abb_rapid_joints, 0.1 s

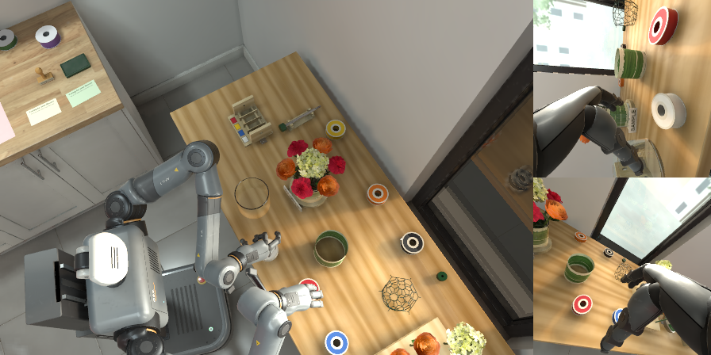R joints 70 71 -27 106 -106 99 -137, 525 -173 282, 0 0 -100, 100 0 0, 96, tips 17 -13 122, 29 106 123, 6 107 125, -18 107 121. L joints 108 40 -101 132 60 -110 91, 465 56 115, 18 70 -70, -98 14 -11, 96, tips 17 12 122, 29 -105 124, 6 -106 125, -13 -40 67. Torso joints 579. Base. Camera 466 -313 1558, 5 37 -93, 97 -23 -4
T_ROB_R: MoveAbsJ [69.9,70.7,-27.4,105.8,-105.8,99.4,-136.6], vmax, fine, tool0;
T_ROB_R: g_MoveTo 96.0;
T_ROB_R: Set_thumb [16.8,-12.7,121.9];
T_ROB_R: Set_index [29.1,106.0,123.5];
T_ROB_R: Set_middle [5.6,107.0,124.6];
T_ROB_R: Set_ring [-18.0,106.8,121.1];
T_ROB_L: MoveAbsJ [108.5,39.6,-101.1,132.3,59.7,-110.0,91.0], vmax, fine, tool0;
T_ROB_L: g_MoveTo 96.0;
T_ROB_L: Set_thumb [16.7,12.0,121.8];
T_ROB_L: Set_index [29.0,-105.0,123.8];
T_ROB_L: Set_middle [5.6,-105.7,124.6];
T_ROB_L: Set_ring [-13.1,-39.8,67.1];
Set_torso [579.2];
Set_base [0.0,0.0,0.0];

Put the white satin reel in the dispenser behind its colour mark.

T_ROB_R: MoveAbsJ [69.7,70.7,-27.3,105.9,-105.8,99.2,-136.6], vmax, fine, tool0;
T_ROB_L: MoveAbsJ [113.1,29.4,-108.2,125.1,62.9,-101.0,90.8], vmax, fine, tool0;
T_ROB_L: Set_thumb [16.8,11.9,121.8];
T_ROB_L: Set_index [29.0,-104.6,123.6];
T_ROB_L: Set_middle [5.6,-105.8,124.6];
T_ROB_L: Set_ring [-13.0,-39.8,67.2];
